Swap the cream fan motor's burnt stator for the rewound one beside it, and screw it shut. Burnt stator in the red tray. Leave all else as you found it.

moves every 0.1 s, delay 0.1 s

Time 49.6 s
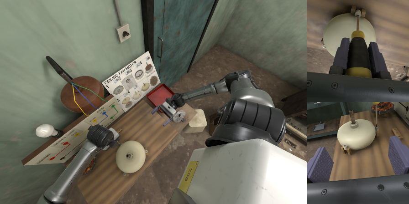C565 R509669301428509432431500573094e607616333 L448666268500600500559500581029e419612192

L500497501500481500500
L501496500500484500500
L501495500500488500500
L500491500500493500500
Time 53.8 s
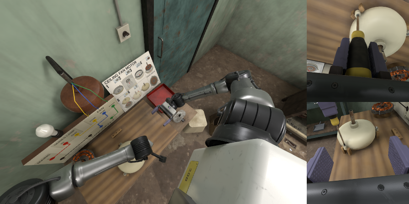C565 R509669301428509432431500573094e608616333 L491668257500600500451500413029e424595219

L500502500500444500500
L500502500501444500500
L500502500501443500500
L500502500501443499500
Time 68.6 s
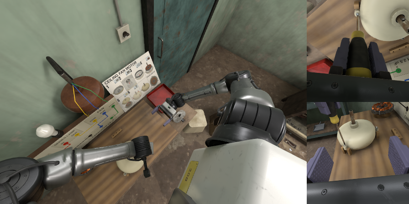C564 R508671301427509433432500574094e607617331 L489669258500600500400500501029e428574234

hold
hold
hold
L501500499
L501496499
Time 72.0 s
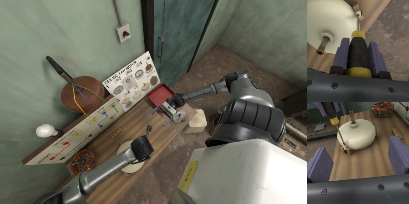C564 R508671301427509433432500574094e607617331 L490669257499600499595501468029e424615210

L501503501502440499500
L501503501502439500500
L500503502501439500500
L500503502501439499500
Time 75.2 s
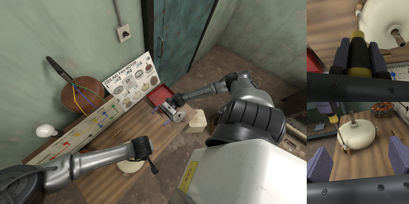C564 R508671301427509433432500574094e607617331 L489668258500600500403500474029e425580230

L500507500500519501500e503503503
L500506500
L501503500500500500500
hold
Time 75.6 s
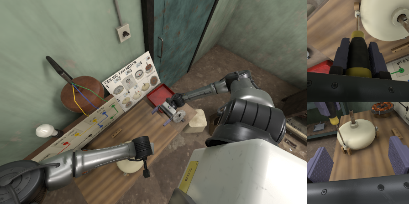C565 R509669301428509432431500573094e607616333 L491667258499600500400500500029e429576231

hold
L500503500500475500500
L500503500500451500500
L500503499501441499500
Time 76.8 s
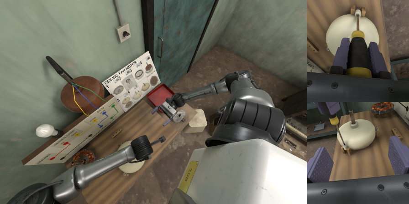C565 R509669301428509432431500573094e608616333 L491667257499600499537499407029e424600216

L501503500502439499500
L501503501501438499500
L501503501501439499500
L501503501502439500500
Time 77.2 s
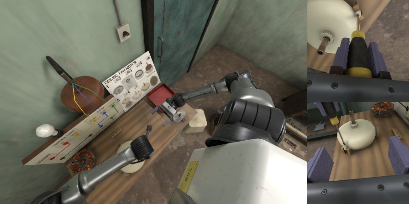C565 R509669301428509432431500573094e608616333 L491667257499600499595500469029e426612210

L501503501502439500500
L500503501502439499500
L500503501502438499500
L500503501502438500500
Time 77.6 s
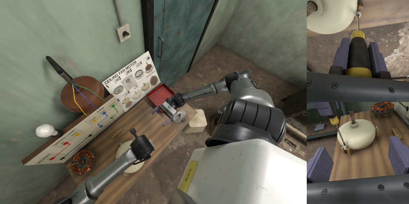C565 R509669301428509432431500573094e607616333 L491667257499600499591501542029e431624203

L500503501501439500500
L499503501501440499500e517522486
L499502501501443500500e510512491
L499499501501462500500e503504496
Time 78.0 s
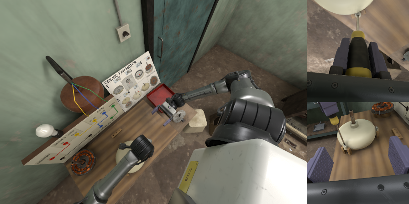C565 R509669301428509432431500573094e607616333 L491667257500600499517501599029e439635197

L500495501501486500500e494494503
L499494500501517500500e482480510
L499496500501542500500e478472514
L499499499500555500500e479470515
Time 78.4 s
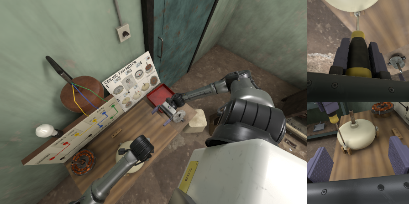C565 R509669301428509432431500573094e607616333 L491666258500600500513500599029e437633198

L500500499499558500500
L500499499499559500500
L500499500500560500500
L500500500500559499500
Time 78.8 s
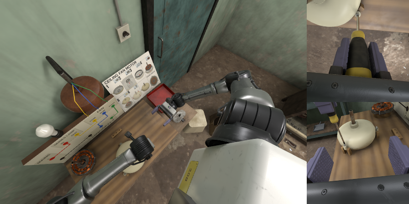C565 R509669301428509432431500573094e608616333 L491665257500600500583500556029e429620204

L500500500500558500500e492478511
L499499500500557500500
L499499500500558500500
L499500500500560500500
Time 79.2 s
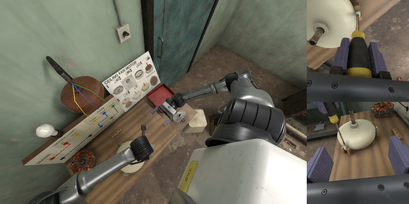C564 R508671301427509433432500574094e607617331 L490667257500600500596500473029e423612211

L500500500500560500500
L500500500499560500500
L499499501500560500500
L499499501500559500500
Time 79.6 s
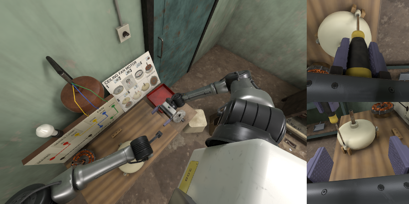C565 R509669301428509432431500573094e607616333 L491666257500600500543500410029e423599216

L500500500500559500500
L501500500500559500500
L500499501500560500500e505471517
L500499501499560500500
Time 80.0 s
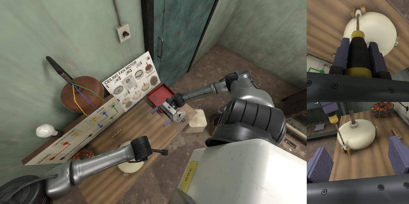C565 R509669301428509432431500573094e607616333 L491666257500600501459501409029e424588222

L500500501500560500500
L500500500500559500500
L500500500500559500500
L500502500500542500500
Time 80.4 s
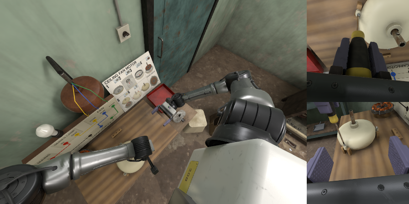C565 R509669301428509432431500573094e607616333 L491666258500600500404500473029e427577229

L500506500500519500500e503501503
L500507499e500508499
Le499507498
hold
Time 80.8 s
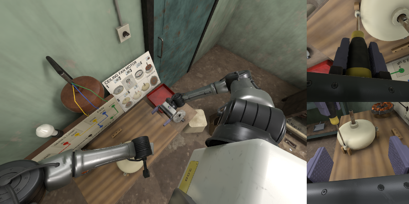C565 R509669301428509432431500573094e608616333 L491667258500600500400500500029e429575231

hold
L500503500500477500500
L500503500500455500500
L500503500500444500500
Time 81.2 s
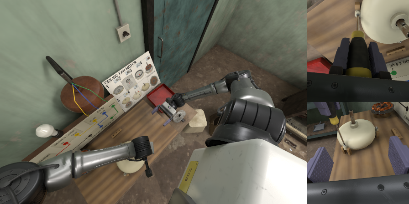C565 R509669301428509432431500573094e608616333 L491667258499600500402499479029e428577230

L500503500501443499500
L500503500501443499500
L500503500501443499500
L501503500501443499500
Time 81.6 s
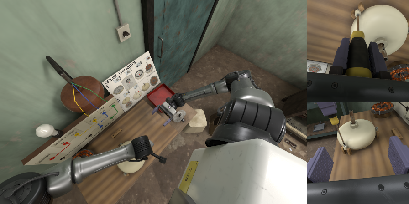C565 R509669301428509432431500573094e608616333 L491667258499600500447499415029e425587224

L501503500501443499500
L501503500501443499500e499527483
L501503500501443499500
L501503500501443499500
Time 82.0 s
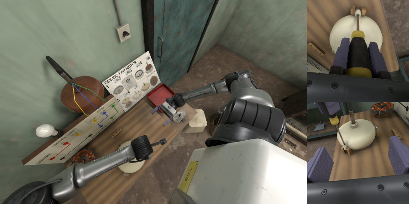C565 R509669301428509432431500573094e608616333 L491667257499600499525499403029e424598218

L501503500501443499500
L501503500502443499500
L501503500502443499500
L501503500501443499500
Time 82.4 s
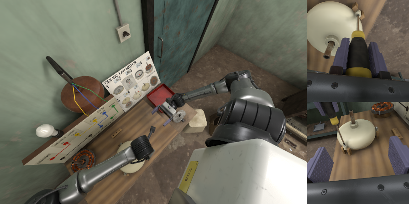C565 R509669301428509432431500573094e608616333 L491667257499600499587500451029e425609211

L501503501501443499500
L501503501501443500500e510527484
L500503501501446500500
L500503501501465499500
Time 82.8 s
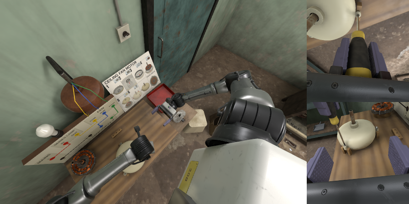C565 R509669301428509432431500573094e607616333 L491667257499600499596501529029e429620205

hold
L500503500501497500500
hold
hold
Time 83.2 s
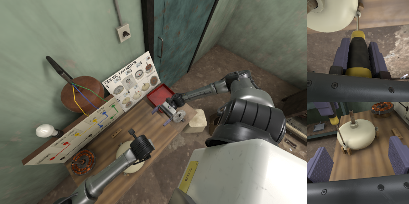C565 R509669301428509432431500573094e608616333 L491667257500600499588501548029e431624203

L500502500501488500500
L500500500501478500500
L500499500501473500500
L500498500501473500500
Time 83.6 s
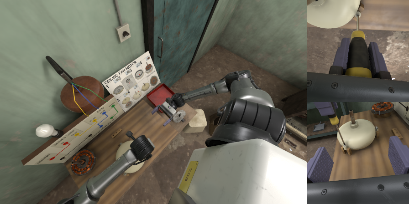C565 R509669301428509432431500573094e608616333 L491667257500600499577501564029e432626201

L500498500501474500500e501501498
L500498501500476500500e498496502
L499497501500478500500
L500497500500481500500e500500500
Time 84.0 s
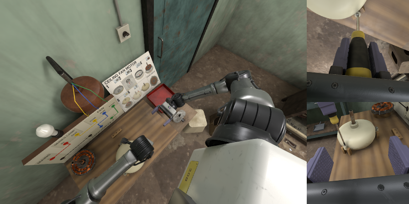C565 R509669301428509432431500573094e607616333 L491666257500600500548500588029e434628200

L501496499500484500500e495494504
L500494500500488500500e496494504
L500489501500493500500
L500484500500502500500e501499502
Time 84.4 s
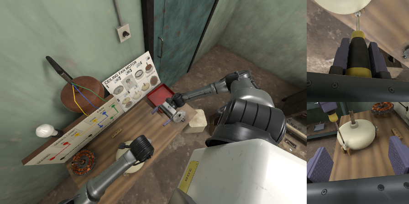C565 R509669301428509432431500573094e608616333 L491664257500600500528500596029e433627201

L498481498500524500500
L494481494500546500500
L483486485500557500500
L474493475499560500500
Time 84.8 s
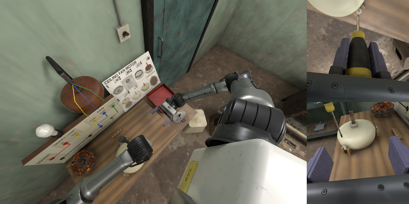C565 R509669301428509432431500573094e607616333 L490657256500600501566500575029e429622203

L468498467499560500500
L465499464500560500500
L463500464500560500500
L463500464499560500500
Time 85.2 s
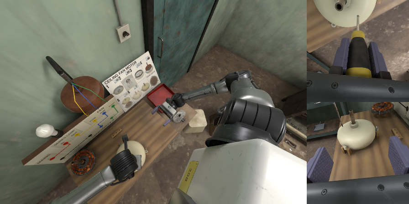C565 R509669301428509432431500573094e607616333 L476656242500600501600500497029e415606191

L465500465499560500500e480461458
L468502468500560500500e484461461
L476510477500560500500e491471476
L486518487500560500500e496482493
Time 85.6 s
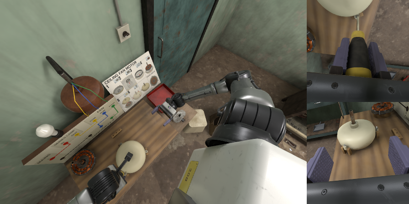C565 R509669301428509432431500573094e608616333 L462656228500600500562500422029e407590173

L495520496500560500500e498488508
L498517499500556500500e500489516
L499510500499536500500
hold
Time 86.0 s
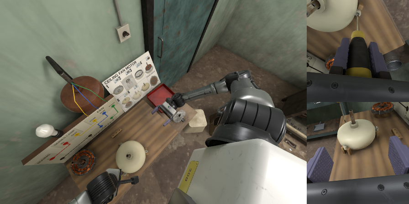C565 R509669301428509432431500573094e607616333 L460664225500600500486500401029e406584174

L500500501500502500500
hold
L500500500500503500500
L501502501500521500500
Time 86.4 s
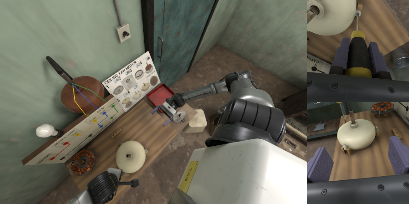C565 R509669301428509432431500573094e607616333 L460665226500600500481500402029e406583175

L500504501500541500500e500496507
L500504501500550500500e500497506
L501503500500548500500e500501502
L500506501500531500500
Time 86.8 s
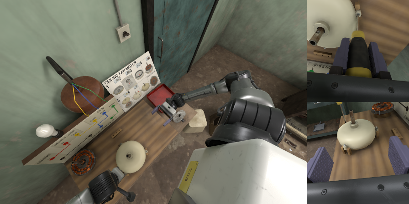C564 R508671301427509433432500574094e607617331 L458668226500600500430500429029e403583179

L500509500500512500500
hold
L501503500
hold
hold
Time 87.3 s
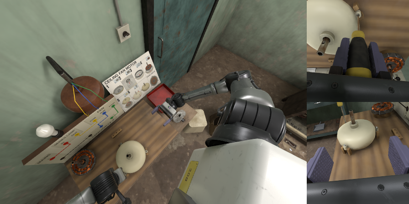C565 R509669301428509432431500573094e608616333 L460668226500600500418499442029e406583179

L500503500501492500500
L500503500501482500500
L500503500501464500500
L500503500501449499500
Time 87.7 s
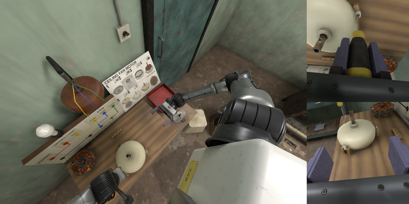C565 R509669301428509432431500573094e607616333 L460668226499600500429499429029e406584178

L500503499501441499500
L500503499501440499500
L501503500501440499500e507524481
L501503500501440500500
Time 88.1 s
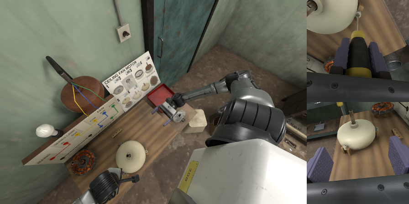C565 R509669301428509432431500573094e608616333 L460668226499600500504500400029e408594169

L501503500501439500500
L501503500501439499500
L501503500502439499500e510521484
L501503500501439499500
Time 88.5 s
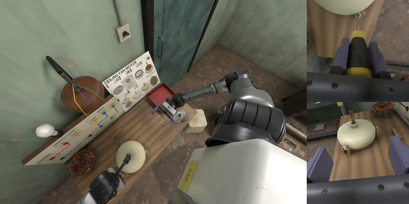C565 R509669301428509432431500573094e608616333 L460668225499600499579500438029e412604163

L501503501501439500500
L501503501501440500500
L501503501502440500500
L500503501502439500500e514520487
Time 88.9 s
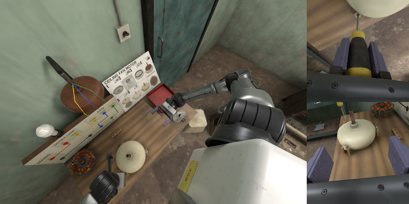C565 R509669301428509432431500573094e607616333 L460668225499600499598501519029e416613158

L500502501502439500500
L500502502501440500500
L500502502501440500500
L500502501501439500500e517521491
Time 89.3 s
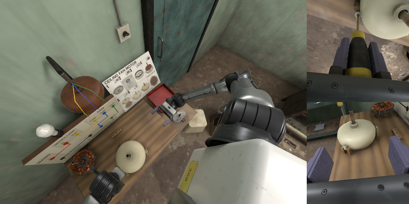C564 R508671301427509433432500574094e607617331 L458670226500600499551501586029e419623155

L500502501502439500500
L500502501501443500500
L500498501501464500500
L500494501501489500500
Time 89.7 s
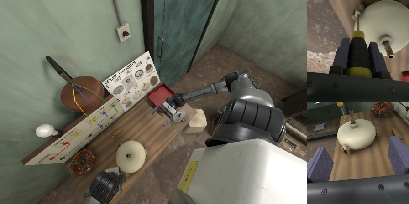C565 R509669301428509432431500573094e608616333 L460668226500600499478501598029e430630151

L499494500501521500500
L499497499500545500500
L499499499500557500500e480477507
L500500500500559500500
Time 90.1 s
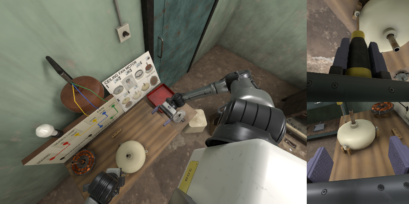C565 R509669301428509432431500573094e608616333 L460666226500600500509500600029e427627151

L500500500500560500500
L500500499500560500500
L500499499500560500500e485478508
L499499500500559500500
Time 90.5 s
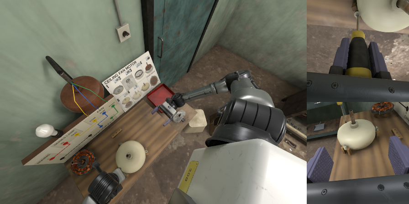C565 R509669301428509432431500573094e608616333 L460666225500600500582500557029e420619154

L499499500500559500500
L499500500500560500500e487478511
L499500500500560500500
L499499500500559500500
